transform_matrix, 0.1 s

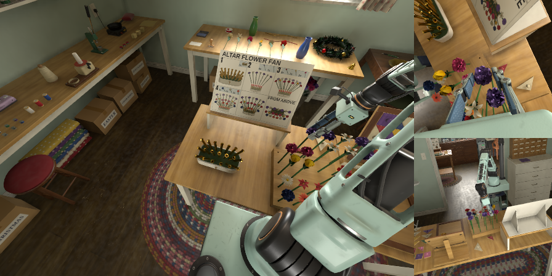R 517 -162 255, 0 26 -97, 98 -20 -5, 50. Base. Camera -12 158 787, 54 18 -82, 32 -95 0
matrix: 0.202 0.979 -0.001 0.517 0.945 -0.195 0.262 -0.162 0.256 -0.054 -0.965 0.255; gripper: 0.050
base: 0.000 0.000 0.000

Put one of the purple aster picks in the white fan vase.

matrix: 0.202 0.979 -0.001 0.517 0.945 -0.195 0.261 -0.162 0.255 -0.053 -0.965 0.259; gripper: 0.043
